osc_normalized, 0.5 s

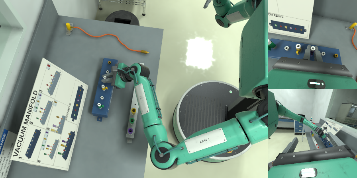R 371 -246 334, 28 96 -7, 91 -24 33, 110. L 723 83 78, 80 1 -61, 1 -100 0, 14. Base. Camera 505 548 1217, 6 -36 -93, -99 -16 0

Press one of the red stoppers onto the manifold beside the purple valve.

[0.000, 0.000, 0.000, 0.000, 0.000, 0.000, -1.00, -0.006, 0.000, -0.013, 0.001, 0.004, 0.000, 0.45, 0.000, 0.000, 0.000]
